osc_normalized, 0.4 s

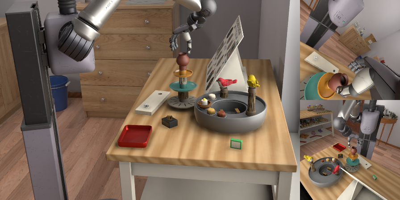R 457 -37 239, -1 9 -100, -67 74 8, 57, tips 13 4 104, 18 74 105, 3 74 105, -11 75 102. Base. Camera 111 -1516 672, 13 91 -39, 99 -16 -5

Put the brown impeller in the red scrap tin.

[-0.001, 0.000, 0.002, 0.000, 0.000, 0.000, -0.45, -0.007, -0.026, 0.006, -0.012, 0.030, 0.006, 0.000, -0.065, -0.011, 0.000, -0.035, -0.006, 0.000, 0.000, 0.000]
